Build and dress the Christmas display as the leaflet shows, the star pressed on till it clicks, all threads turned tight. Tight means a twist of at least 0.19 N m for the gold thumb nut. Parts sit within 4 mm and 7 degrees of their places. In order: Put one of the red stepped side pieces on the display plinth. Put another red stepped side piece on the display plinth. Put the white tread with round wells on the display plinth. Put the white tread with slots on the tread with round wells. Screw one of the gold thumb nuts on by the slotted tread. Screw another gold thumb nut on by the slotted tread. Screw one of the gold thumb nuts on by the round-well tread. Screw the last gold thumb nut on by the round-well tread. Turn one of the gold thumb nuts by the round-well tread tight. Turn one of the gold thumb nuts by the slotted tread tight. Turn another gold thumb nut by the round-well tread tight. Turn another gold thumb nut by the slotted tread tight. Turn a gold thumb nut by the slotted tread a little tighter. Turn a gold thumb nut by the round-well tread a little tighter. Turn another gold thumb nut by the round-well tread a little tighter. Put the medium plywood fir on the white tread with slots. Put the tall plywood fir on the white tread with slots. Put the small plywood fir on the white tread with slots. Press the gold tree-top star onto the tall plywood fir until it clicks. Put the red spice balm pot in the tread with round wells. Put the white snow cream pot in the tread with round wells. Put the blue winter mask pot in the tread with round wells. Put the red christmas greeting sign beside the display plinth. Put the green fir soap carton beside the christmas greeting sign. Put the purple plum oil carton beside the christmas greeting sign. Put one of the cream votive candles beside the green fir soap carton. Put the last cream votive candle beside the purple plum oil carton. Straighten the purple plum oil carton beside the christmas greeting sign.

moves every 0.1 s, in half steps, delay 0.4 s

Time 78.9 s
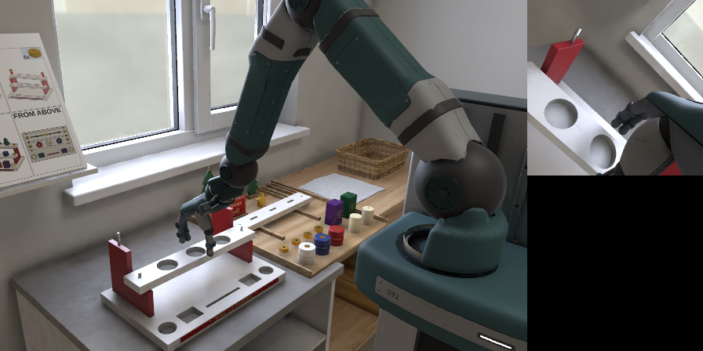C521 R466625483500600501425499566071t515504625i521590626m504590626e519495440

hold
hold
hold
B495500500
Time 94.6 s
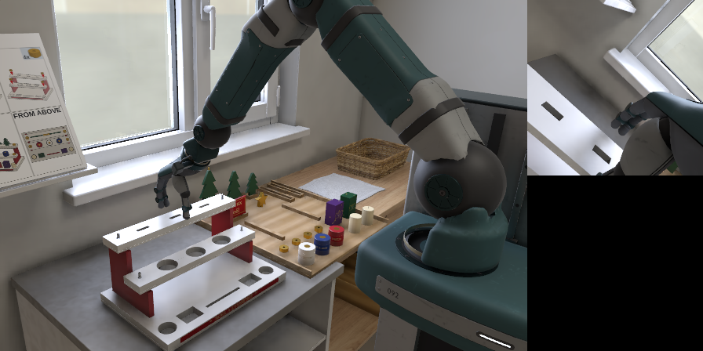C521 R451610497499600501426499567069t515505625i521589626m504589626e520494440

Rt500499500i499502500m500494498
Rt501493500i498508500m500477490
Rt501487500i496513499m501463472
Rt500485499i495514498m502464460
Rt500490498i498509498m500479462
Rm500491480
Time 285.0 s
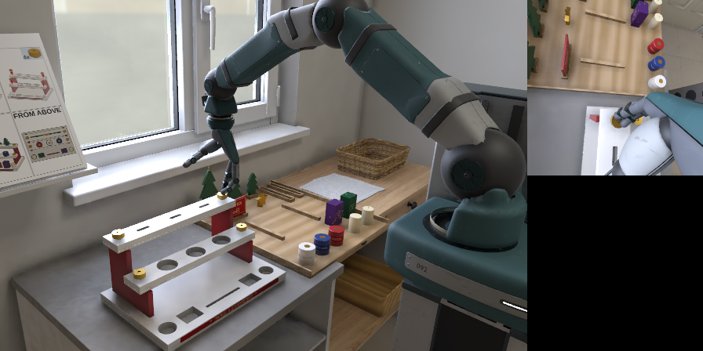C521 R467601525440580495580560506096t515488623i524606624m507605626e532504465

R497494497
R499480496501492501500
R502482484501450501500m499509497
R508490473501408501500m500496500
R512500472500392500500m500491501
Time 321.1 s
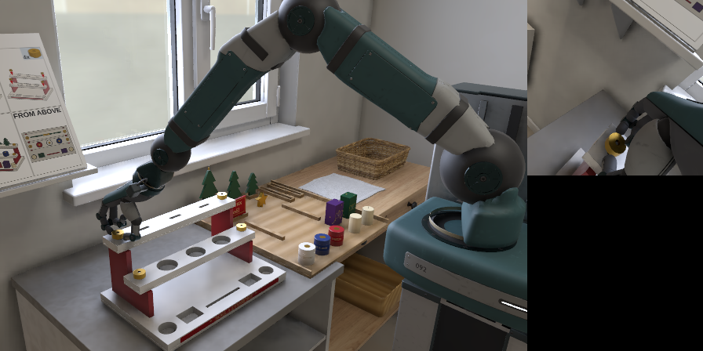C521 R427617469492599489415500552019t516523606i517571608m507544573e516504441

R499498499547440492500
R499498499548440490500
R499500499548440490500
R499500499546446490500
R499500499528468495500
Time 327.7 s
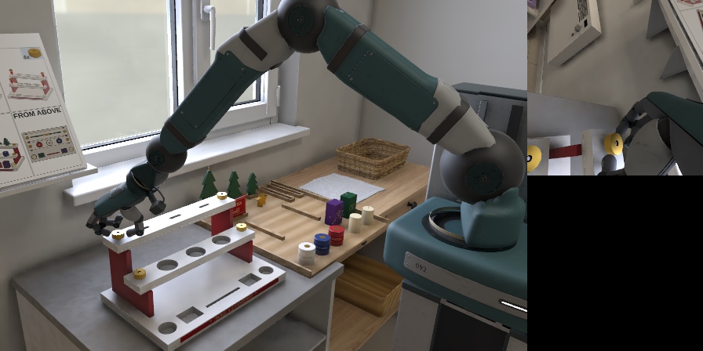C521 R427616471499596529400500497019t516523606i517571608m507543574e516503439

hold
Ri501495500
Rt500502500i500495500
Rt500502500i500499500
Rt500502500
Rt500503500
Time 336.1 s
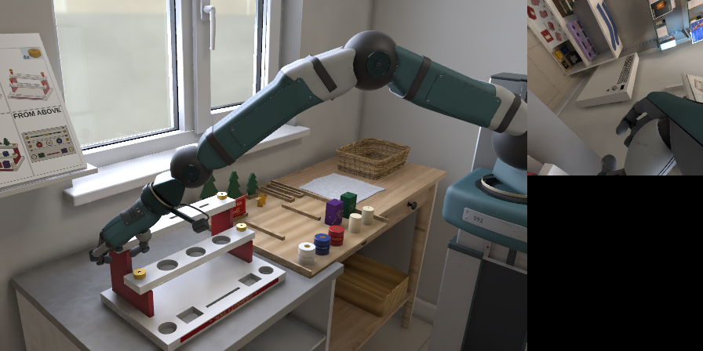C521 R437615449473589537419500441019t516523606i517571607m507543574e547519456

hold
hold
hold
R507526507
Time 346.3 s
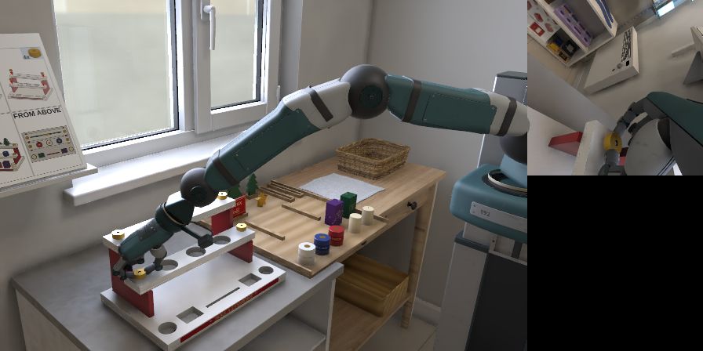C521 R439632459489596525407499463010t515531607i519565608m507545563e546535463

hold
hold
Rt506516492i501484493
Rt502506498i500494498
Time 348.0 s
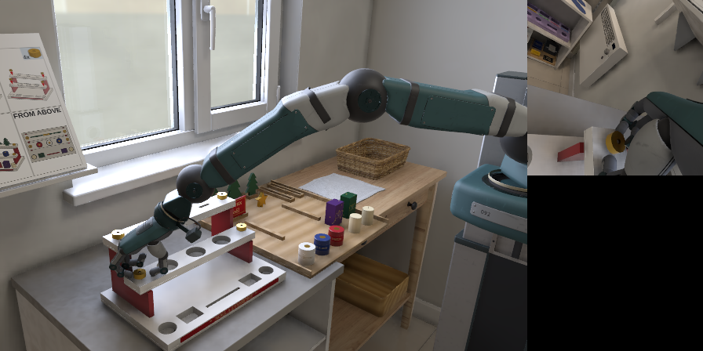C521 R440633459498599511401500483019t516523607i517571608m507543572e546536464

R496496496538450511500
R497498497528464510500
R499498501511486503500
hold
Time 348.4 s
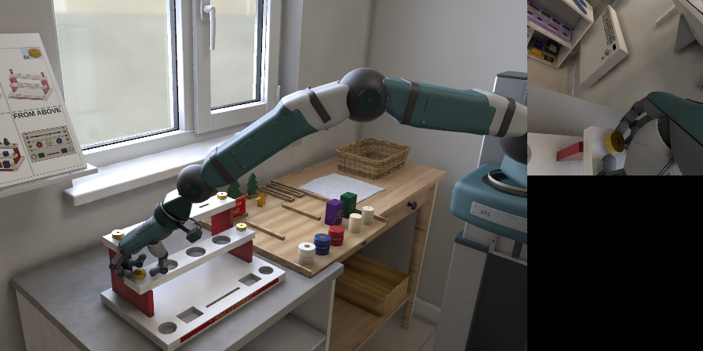C521 R440633459496599514402499479019t517523607i517571608m507543574e546536464

hold
hold
R501502499t500505500i500495500
hold
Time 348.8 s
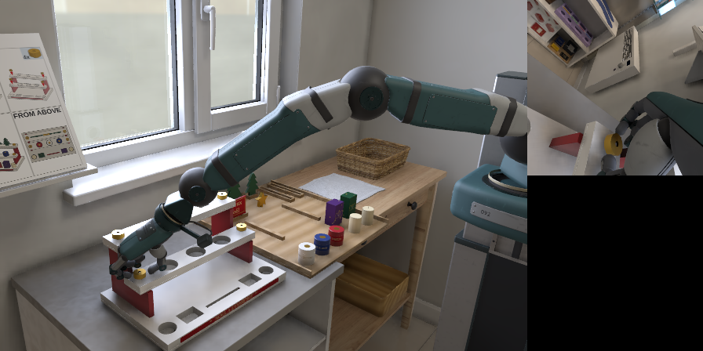C521 R439632459487595528409500458019t517523607i517571608m507543574e546535463

Ri500495500
Rt501502500i501495500
hold
R501500501t500502500i500500499
R501500501t500499499i500498498
Rt500501498i501495497m500500498
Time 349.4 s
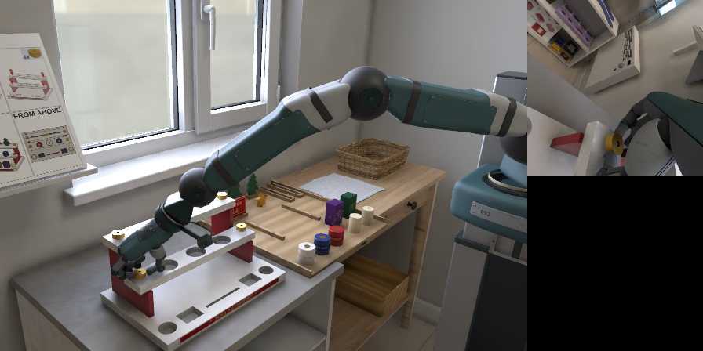C521 R439633459487595528409500458012t517528607i517566608m507543574e546535463

Rt500503498i501492497m500500497
Rt500504498m500500497
Rt500505499i501492498m500500497
Rm500500497
Ri501492497m500500497
Rm500500497
Rm500500497
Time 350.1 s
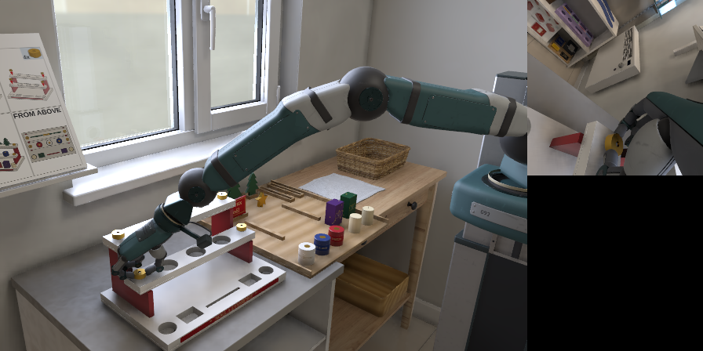C521 R439633459487595528409500458010t517529606i518564608m507543571e546535463

Rt501506497i502490495m500500497
Rt501513494i503485492m500501498
R501500501499502501500t502518491i504480488m500501498
R501500501493508498500
R501500501489514494500t502519490i504478487m500501498
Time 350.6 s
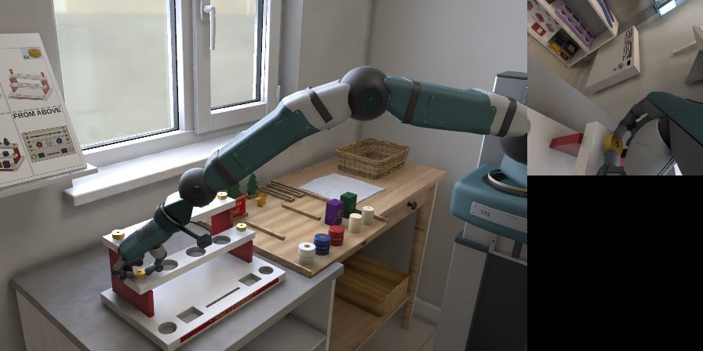C521 R439632459487595528409500458010t517529606i517564608m507543567e546535463

R503502500486518494500
R504502502486518494500
R504502502486518494500
R504502502485520495500
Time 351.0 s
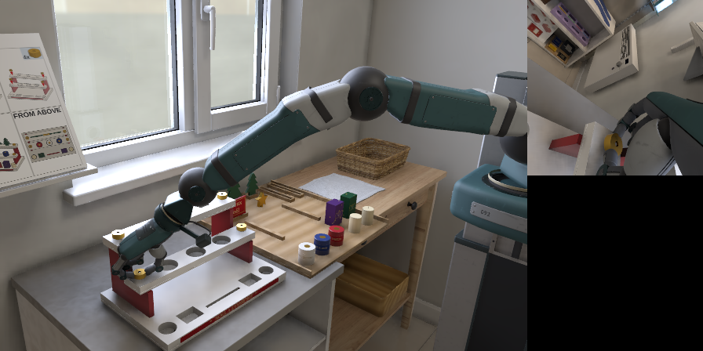C521 R439632459489596526408499462010t517530606i519564608m507544564e546535463

R504502502486520497500
R504502502486518497500
R504502502486518497500t506520489
R504502502487518495500
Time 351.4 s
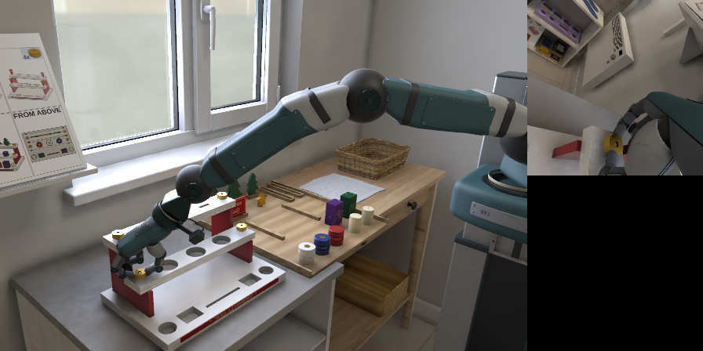C521 R439632459495598517403499474010t515530607i519564608m507545563e546536464

R504502502492512497500
hold
hold
Rt506516492i502483491
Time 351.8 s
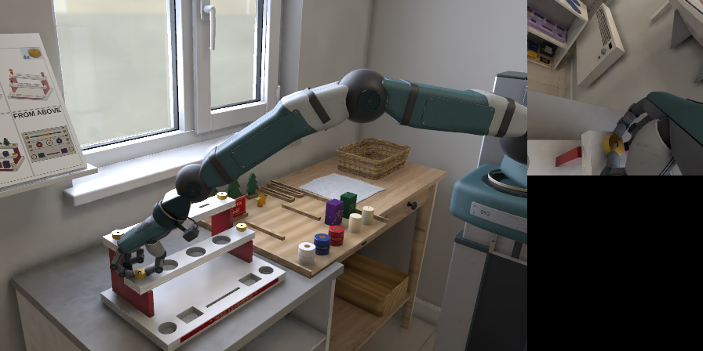C521 R439632458498600507401499488010t514530607i519564608m507545563e546536464

Rt502506498i500494498
Rt500499500i500501500
Rt499496501i500503500
Rt499494501i500505500
Rt501494499i499506499m500499505
Rt502497499i498505499m500499506
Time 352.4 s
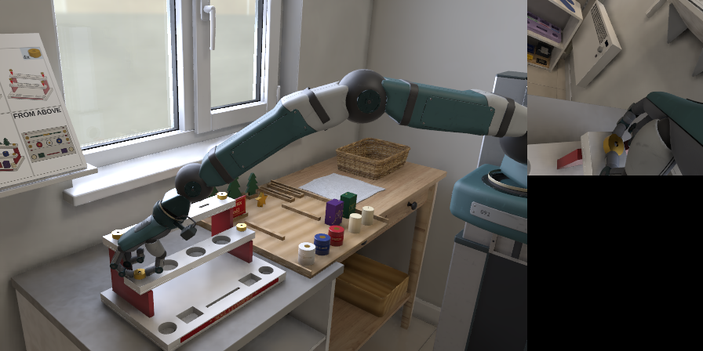C521 R440632458499600505400499491011t514529607i519564609m507545563e546537464

Ri498502499m500500506
Rt502500500i499500500m500500506
Ri500499500m500499505
Ri500499500m500499504
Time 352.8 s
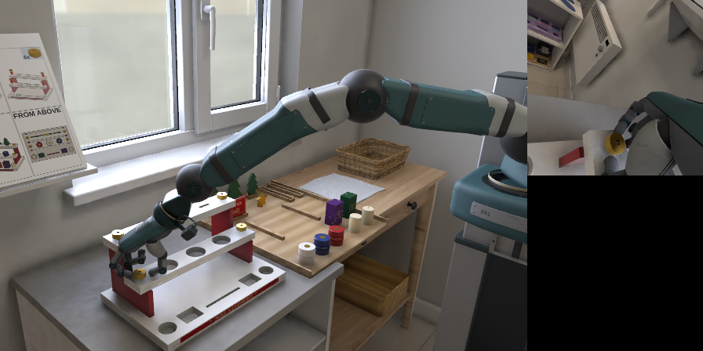C521 R440633458499600505400500491019t514523607i518570608m507544565e546537464

hold
hold
R499498499519474509500
R497498497539450518500
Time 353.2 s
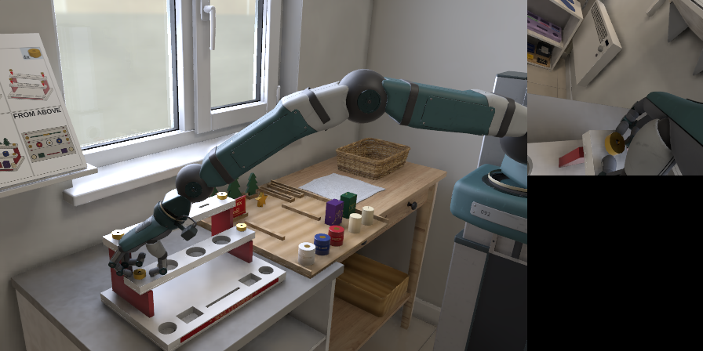C521 R440633458499600505400500491019t516523607i517571608m507543573e546537464

R500498497546444523500
R500498497549446523500
R501500499552446523500
R500500500550452522500
R500500500532472514500
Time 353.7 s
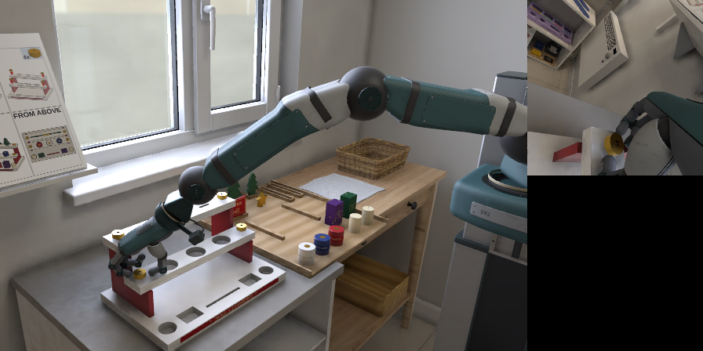C521 R439633459491598518404496472019t516523607i517571608m507543574e546535464

hold
hold
R500500500500500500500
hold
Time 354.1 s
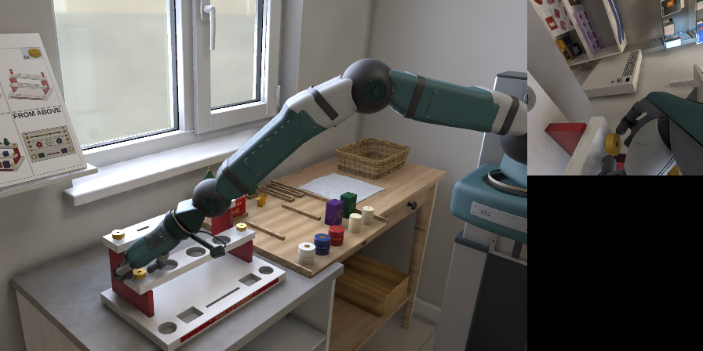C521 R438632459460580544425499434019t516523607i517571608m507543574e547531462

R503502500
R504502499t501505500i501495500
R503500500
Ri501495500
Ri500499500
Rt500501500
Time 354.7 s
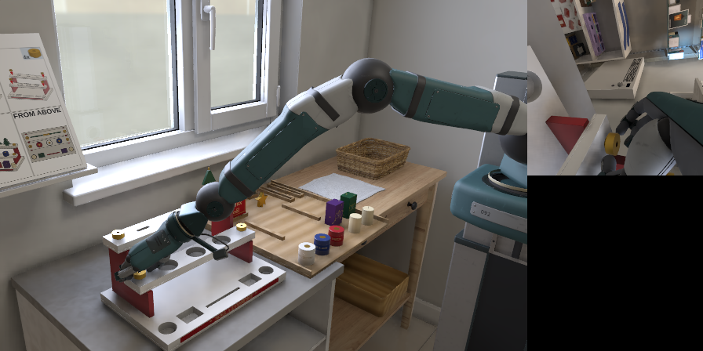C521 R438632459458579545426500432019t516523607i517571608m507543574e547531462

Rt500502500i499500500
Rt500503500
Rt500504500
Rt500501499i500497499
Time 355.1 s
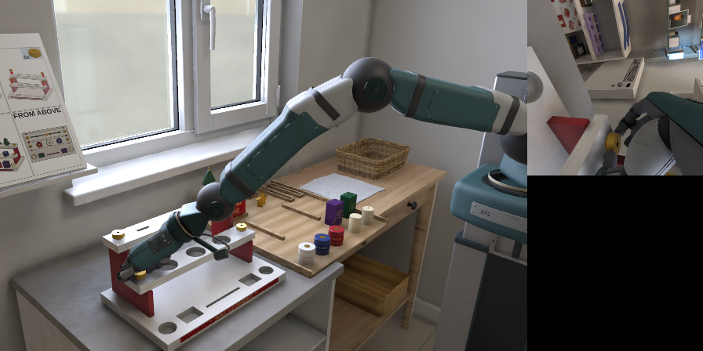C521 R439632459458579545426500432012t517528607i518567608m507543574e547531462

Rt500502498i501494498m500500497
Rt500504497i501492497
Rm500500497
Rt501506498m500500497
Rm500500497
Rm500500497
Rt501507497i502491497m500500497
Rt502514493i503486493m500500497
R501500499499502499500t502519490i504481489
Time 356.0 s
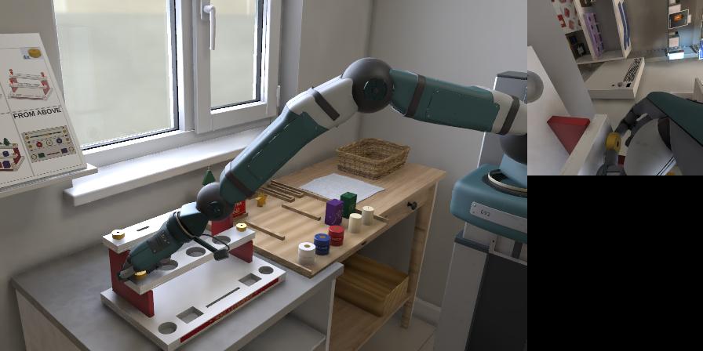C521 R439632460459579545426500432010t517530606i517565608m507543569e547531462

R501500499490508493500m500501498
R501500499482516487500t502519490i504480489m500501498
R501500499479520484500
R501500499481522485500m500501498
R501500499481522488500
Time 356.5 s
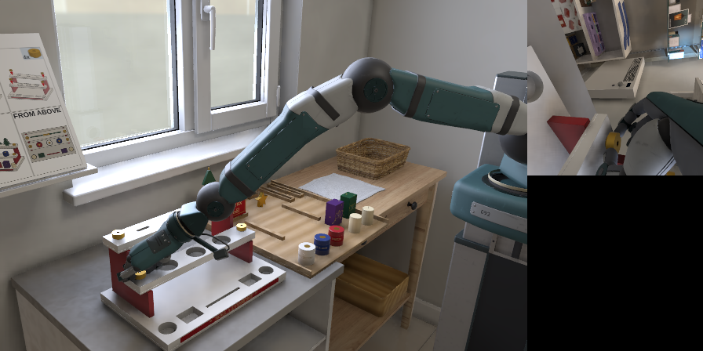C521 R439632460459579545426500433009t518531606i518565608m507543565e547531462

R503500500482522489500
R503500500482522489500
R501500501483522491500t506520488i504481490
R503502503483522494500
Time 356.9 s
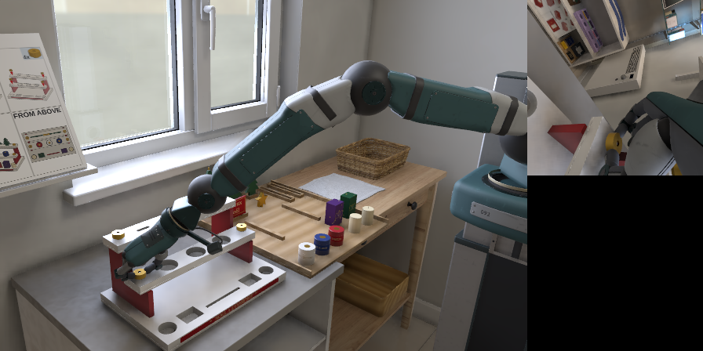C521 R439632459474589538417500444009t515531607i518565607m507545563e546533462

R503502503483522494500
R503502503483522494500
R503502503483522494500
R503502503485522495500
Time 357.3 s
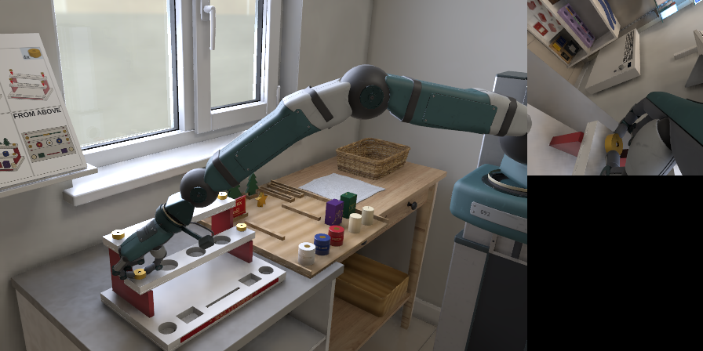C521 R439632459486595529410500457009t514531607i518565607m507545562e546535463

R504502502485520495500
R504504502492514497500
R504504502496506498500
hold
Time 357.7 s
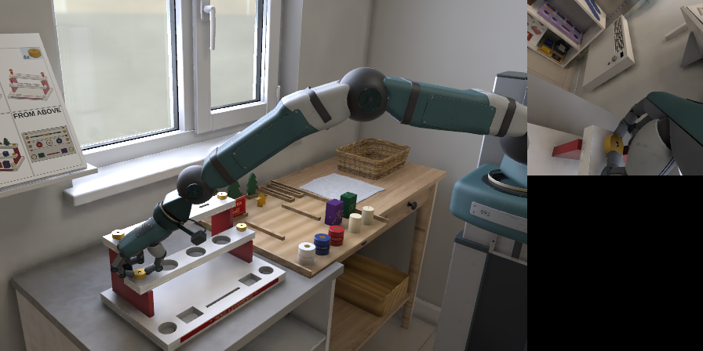C521 R440632459495598517404499474010t514531607i518565607m507545562e546536464

hold
Rt505511495i502490496
Rt499500500i500499500
Rt500498500i500502500
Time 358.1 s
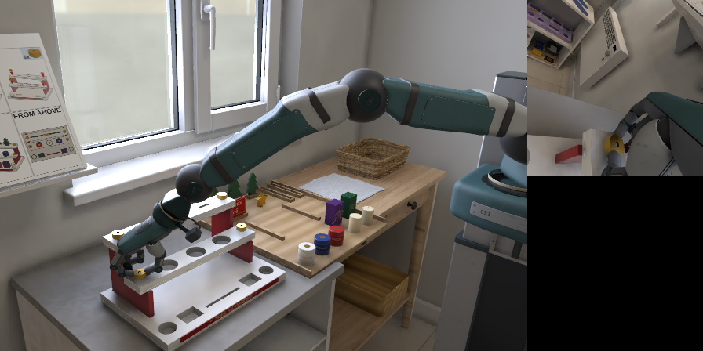C521 R440632458497599512402499481009t513531607i518565607m507545562e546536464

R503504503t499495500i499504500
Rt501493500i499505500m500499503
Rt502494500i499505500m500499506
Rt503497500i499502500
Rt503499499m500500506
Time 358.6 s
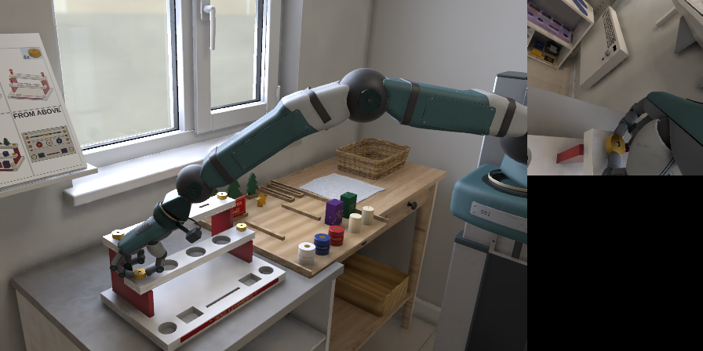C521 R440633458497599512402499481011t513530607i518566608m507545562e546536464

Ri500499500m499500506
hold
Rt501500500m500500503
hold
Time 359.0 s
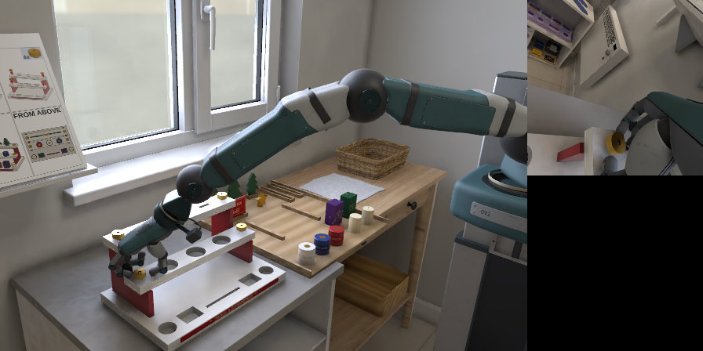C521 R440633459497599512402500482019t515523607i517571608m507544568e546536464

hold
R506478495500498500500
R512458489503496500500
R518454484510484505500
R519464479522468509500
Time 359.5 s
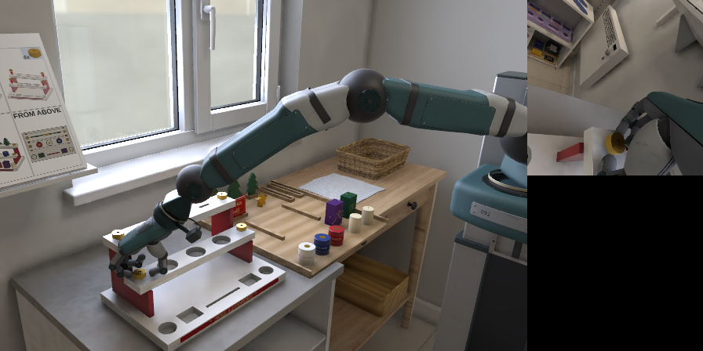C521 R440633459497599512402500482019t517523606i517570608m506544574e546536464

R506478486539450516500
R493490496549440520500
R490496498535460514500
hold
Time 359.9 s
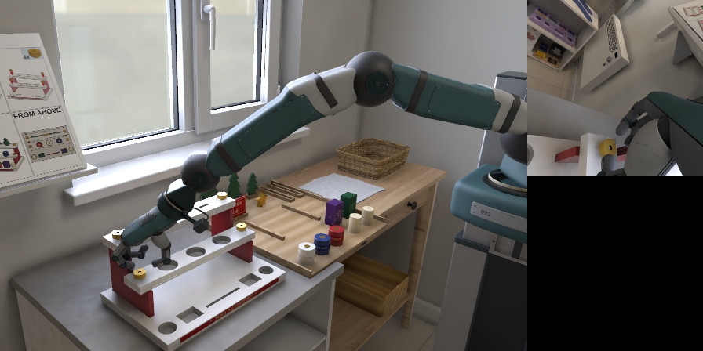C521 R443625456493598517404498473019t517523606i517570608m506544574e548529463

R499500501501498501500
hold
hold
B499500500
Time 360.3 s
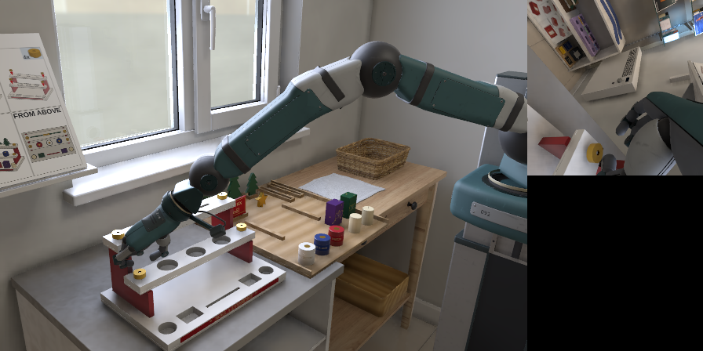C521 R441623456474589537418500443019t517523606i517570608m506544574e549524461

B494500500
B484500500
B472500500
B461500500
B452500500
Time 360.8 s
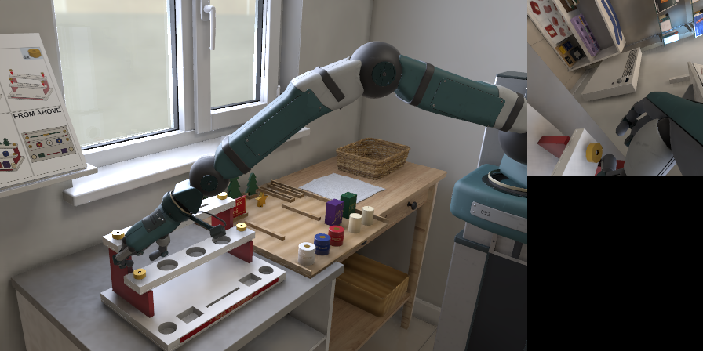C521 R441623456474589537418500442019t517523606i517570608m506544574e550524462

B444500500
B439500500
B436500500
B435500500
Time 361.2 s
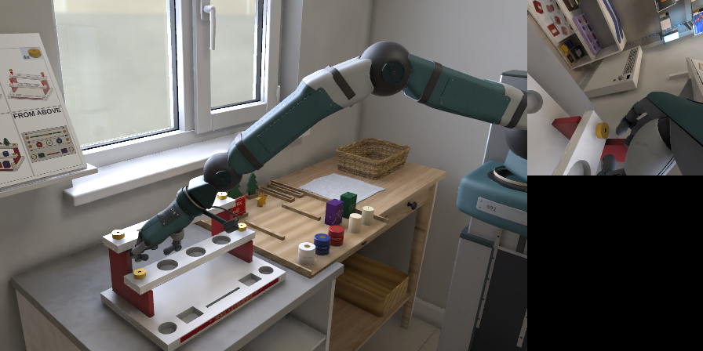C521 R451623466474589537418500443019t517523606i517570608m506544574e561524473

B436500500
B440500500
B446500500
B453500500
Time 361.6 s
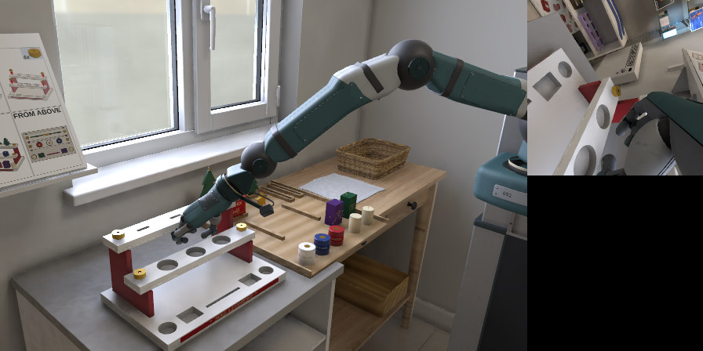C521 R469622486474589537418500443019t517523606i517570608m506544574e580524494

B462500500
B473500500
B484500500
hold
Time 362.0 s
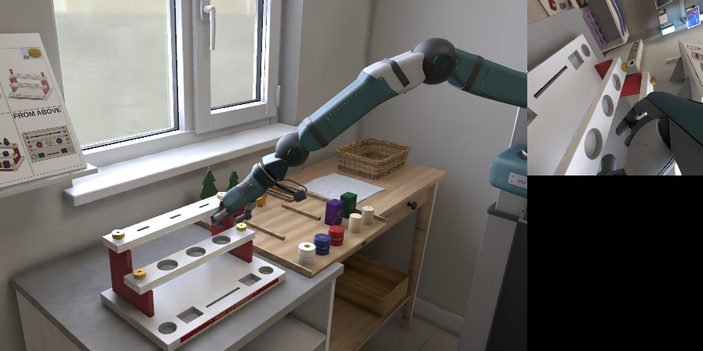C521 R485622503474589537418500443019t517523606i517570608m506544574e593524508

hold
hold
R501500501
hold
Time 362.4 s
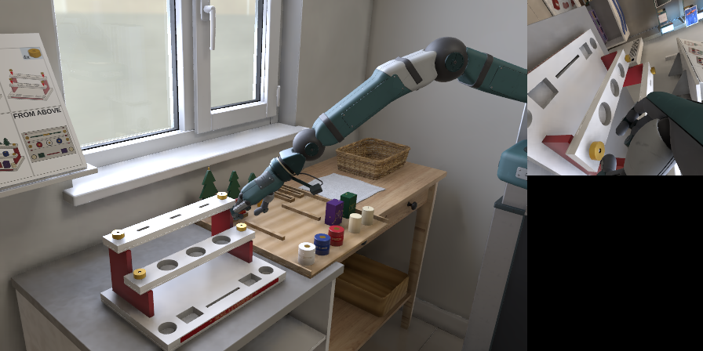C521 R494622512474589537418500443019t517523606i517570608m506544574e602524517

hold
hold
R485520511500502500500
R474536519
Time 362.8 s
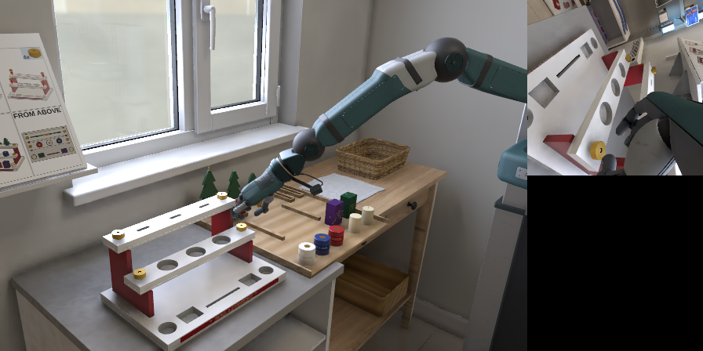C521 R493623512474589537418500443019t517523606i517570608m506544574e602524517

R480528513500502500500
R493510504
hold
hold
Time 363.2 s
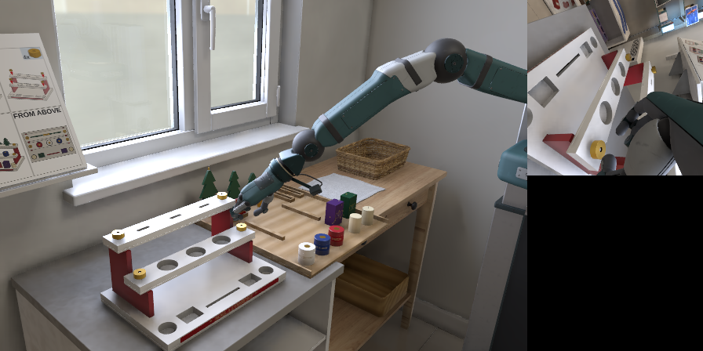C521 R492625514474589537418500443019t517523606i517570608m506544574e600530518

R496518501508492506500
R496532504515486510500
R497522503510490507500
R499506501
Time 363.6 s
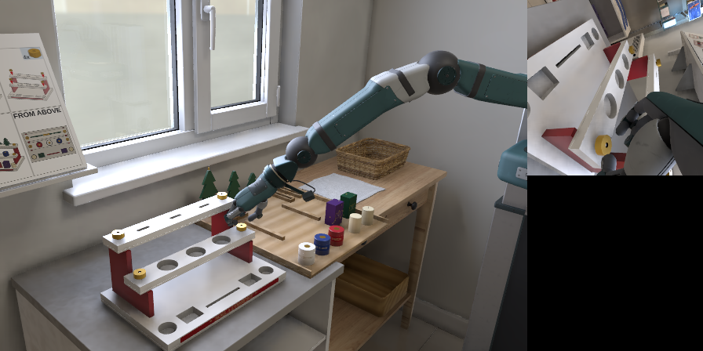C521 R490628515474589538417500444019t517523606i517570608m506544574e599531518

hold
hold
hold
R503500500t501505500i501495500
